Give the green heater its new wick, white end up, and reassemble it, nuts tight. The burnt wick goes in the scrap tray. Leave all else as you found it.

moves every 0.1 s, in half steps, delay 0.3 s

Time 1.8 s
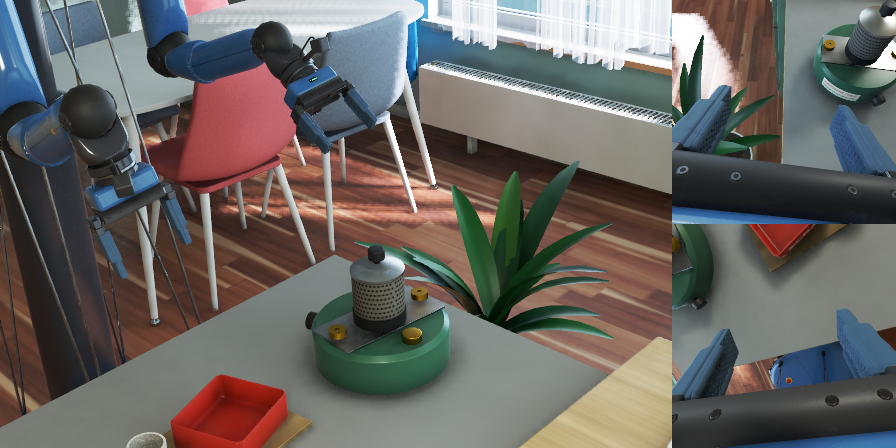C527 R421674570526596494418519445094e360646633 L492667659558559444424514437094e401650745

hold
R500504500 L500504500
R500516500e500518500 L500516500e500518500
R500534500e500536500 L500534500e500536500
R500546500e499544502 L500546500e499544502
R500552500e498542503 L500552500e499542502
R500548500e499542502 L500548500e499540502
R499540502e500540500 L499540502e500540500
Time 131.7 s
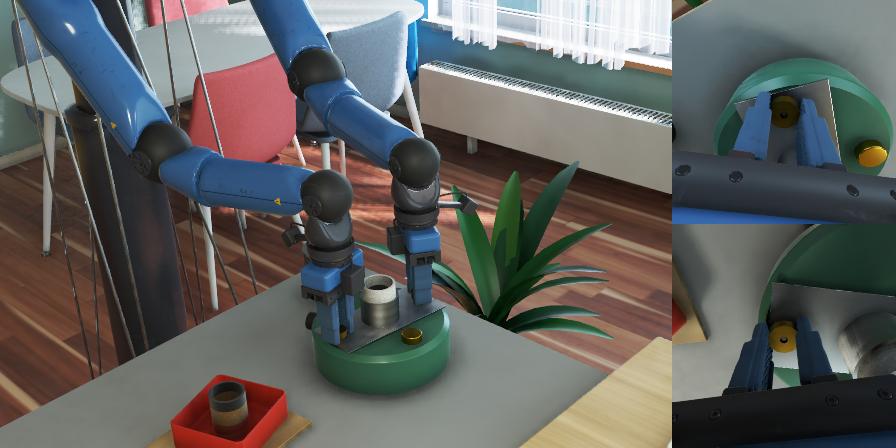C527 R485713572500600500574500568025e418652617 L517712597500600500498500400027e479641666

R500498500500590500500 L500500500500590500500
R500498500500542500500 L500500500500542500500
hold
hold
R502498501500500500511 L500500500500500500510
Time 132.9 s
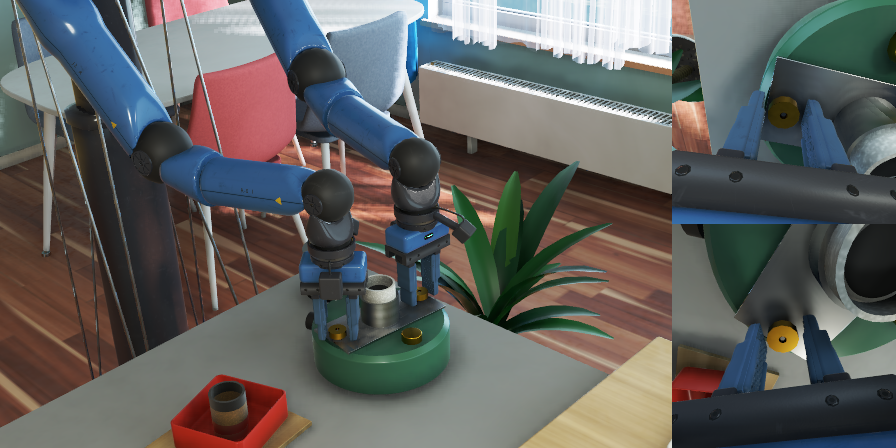C527 R485712572500600500600500490036e419652616 L517712597500600500424500435037e479641666

R498500499500406500500 L500500500500406500500
R500500500500386500500 L500500500500386500500
R500500500500382500500 L499500502500382500500
R500498500500382500500 L499498502500382500500
R499498502500382500500 L500498500500382500500
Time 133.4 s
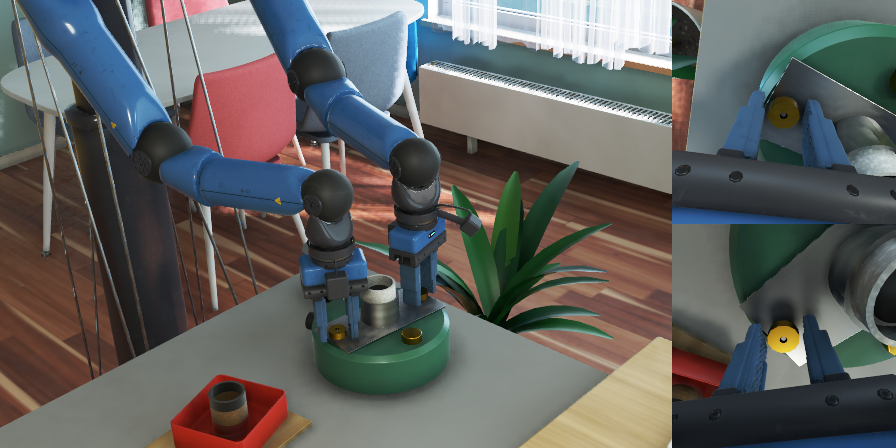C527 R485712572500600500593500538036e419652616 L517712597500600500463500407037e479641666

R499498502500382500500 L500500500500382500500
R500500500500382500500 L500500500500382500500
R500500500500382500500 L499500502500382500500
R500500500500384500500 L500498500500384500500
R500500500500384500500 L500498500500384500500
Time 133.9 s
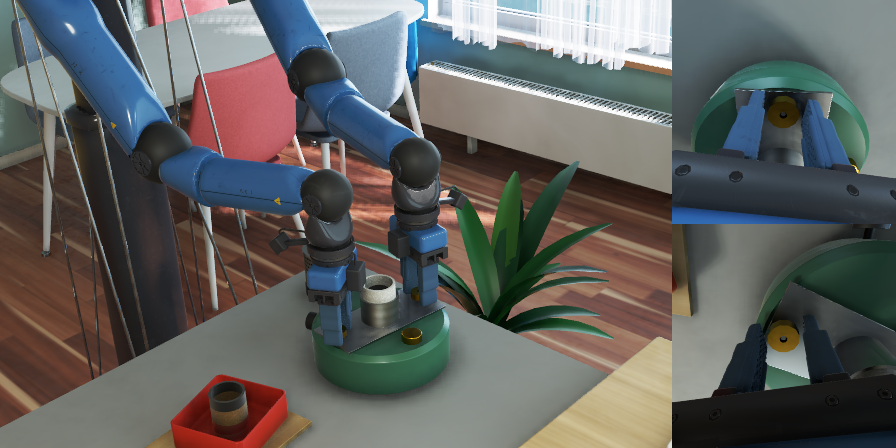C527 R485712572500600500506500600036e418652616 L517712597500600500568500427037e479641666

R500498500498382499500 L500498500500382500500
R500498500498382499500 L499500502500382500500
R499500502500390500464 L499500502500390500463
R499500502500432500500 L499500502499432502500
R500500500500476500500 L500500500499476502500
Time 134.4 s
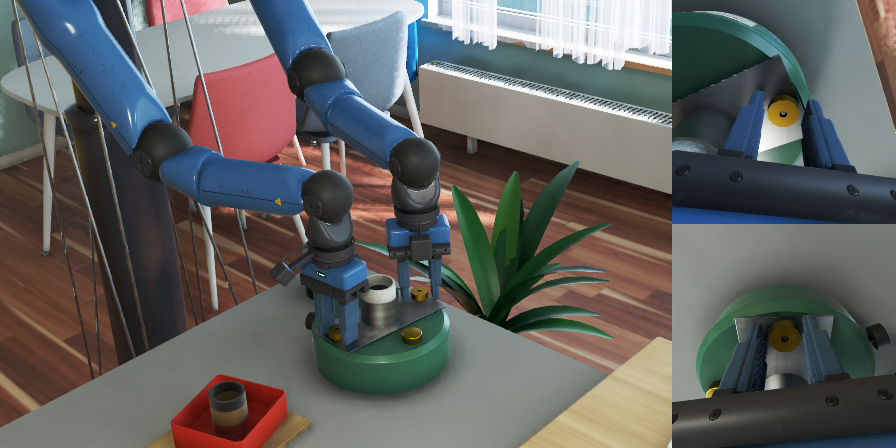C527 R485712572501600500413500549036e418652616 L517712597500600500596500529037e479641666

hold
R500498500
hold
R500498500498508499500 L500498500500508500500
R500498500498546499500 L500498500500546500500
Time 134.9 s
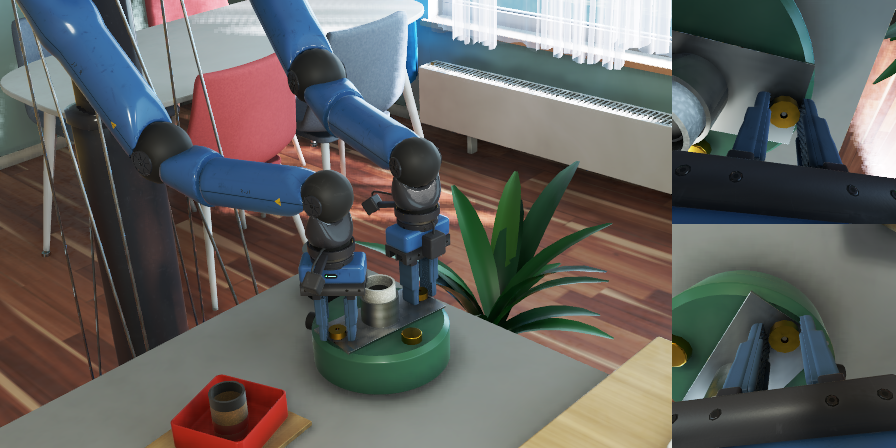C527 R485713572500600500400500510026e419652616 L517712597500600500576501565027e479641666

R500498500500586500500 L500498500501586498500
R500498500500604500500 L500498500500604500500
R500498500500608500500 L500498500500606500500
R500498500500608500500 L500498500498608499500
R500498500500608500500 L500498500498608499500
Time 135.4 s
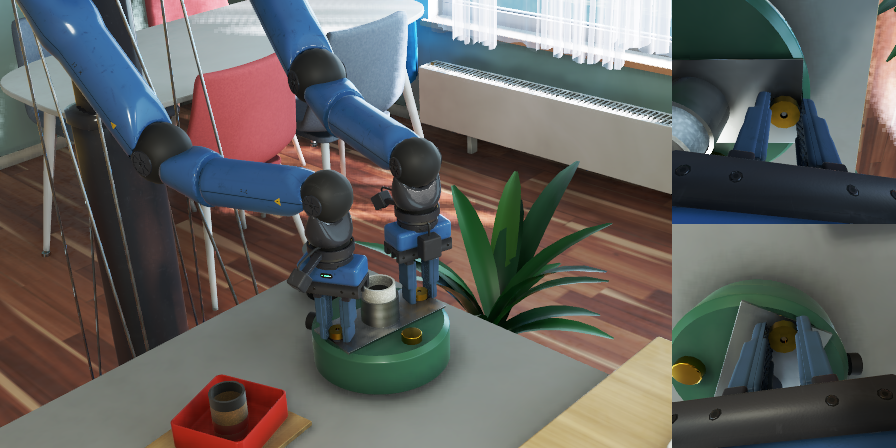C527 R485713572500600500414500551025e418652617 L517712597500600500596500527027e479641666

R500498500500606500500 L500498500500608500500
R500498500500604500500 L500498500500604500500
R500498500500586500500 L500498500500586500500
R500498500500568500500 L500498500498568499500
R500498500500560500500 L500498500498560499500
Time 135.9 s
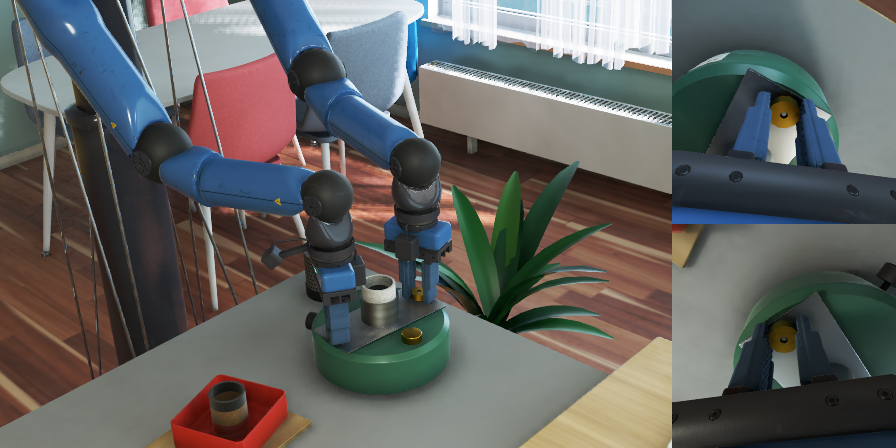C527 R485713572500600500498500600025e419652617 L517712597499600500573500432027e479641666

R500498500500558500500 L500498500500558500500
R500498500500558500500 L500500500500556500500
R500498500500558500500 L500500500500556500500
R500498500500560500500 L500500500500558500500
R500498500500556500500 L500500500500554500500
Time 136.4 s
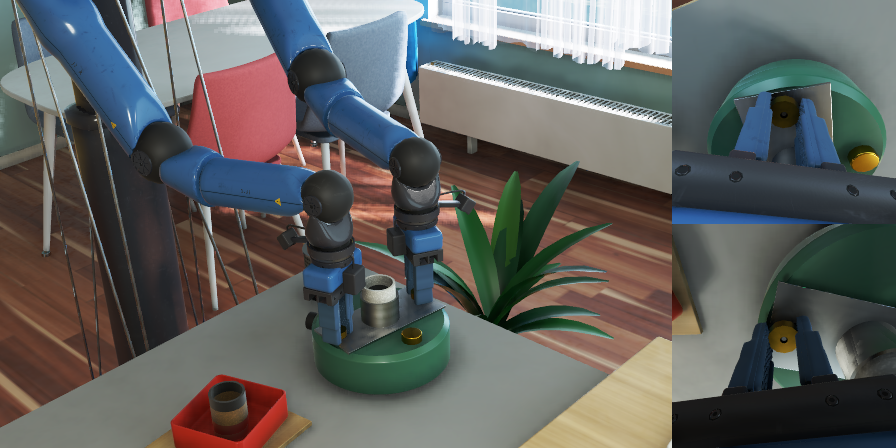C527 R485713572500600500557500582025e419652616 L517712597500600500519500402025e479641666

R499498502500536500500 L500500500500534500500
hold
hold
L500500500498522499500
L500500500498538499500
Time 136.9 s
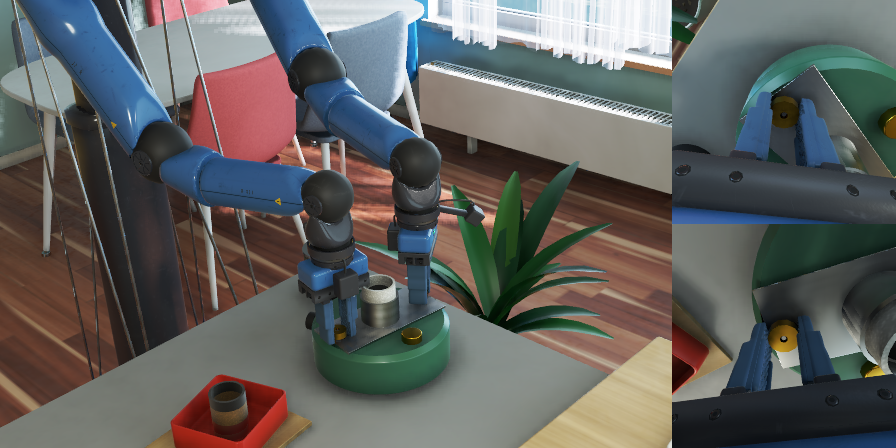C527 R485713572500600500586500551027e419652616 L517712597499600500479500402025e479640666

L500500500500544500500
L497500500500540500500
L497500500500526500500
hold
hold
